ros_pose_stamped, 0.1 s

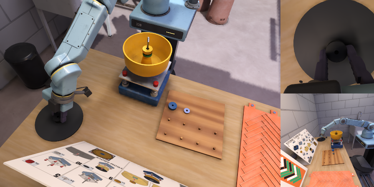R 830 -76 20, 40 -9 -91, -22 -98 0, 33. Base. Camera 1016 275 605, -55 -19 -82, -37 93 3
pose: {position: {x: 0.8297, y: -0.0761, z: 0.0203}, orientation: {x: 0.972, y: -0.107, z: 0.206, w: 0.022}}
gripper: {position: 0.0327}
base: {forward: 0.0000, left: 0.0000, turn_left: 0.000}

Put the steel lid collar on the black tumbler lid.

pose: {position: {x: 0.8280, y: -0.0751, z: 0.0443}, orientation: {x: 0.972, y: -0.108, z: 0.206, w: 0.023}}
gripper: {position: 0.0009}
